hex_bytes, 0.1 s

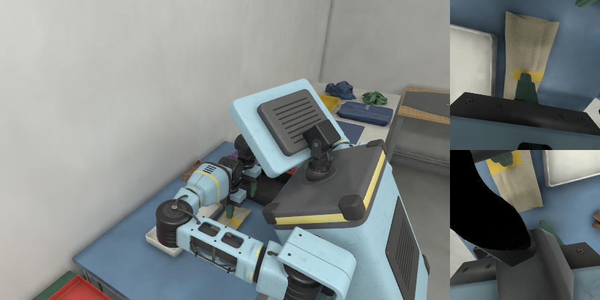R 75 744 956, -1 100 -2, -84 0 54, 60. L 13 775 851, 0 100 -1, 84 0 -55, 0. Base. Camera 821, 0 50 86, 100 1 0

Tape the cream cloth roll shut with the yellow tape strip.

8008008008008008007428027ED817800800800F8A800800800
